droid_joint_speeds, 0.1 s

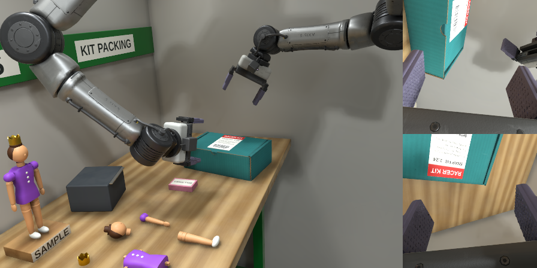R joints 47 -1 -88 83 -116 62 -126, 331 203 223, -22 45 -86, -37 78 50, 94. L joints -43 40 -44 103 -110 -58 41, 111 248 140, 96 -7 -26, 26 -2 97, 94. Torso joints 605. Base. Camera -639 -207 445, 82 47 -31, 48 -88 -7

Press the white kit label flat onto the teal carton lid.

done
